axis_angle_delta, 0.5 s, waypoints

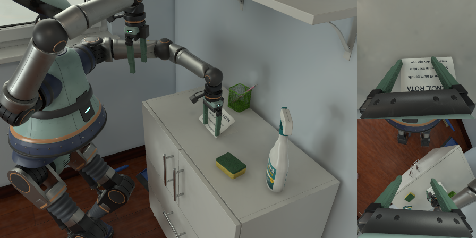R 344 50 342, 0 0 -100, 0 100 0, 80. L 571 205 27, 0 1 -100, -73 69 1, 80. Camera 834 -922 846, -28 78 -56, 94 33 -1

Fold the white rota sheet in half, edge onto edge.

right position: 0.0 0.0 0.0
left position: 0.1 0.0 -1.9; rotation: -0.35 -0.93 0.10 0.3
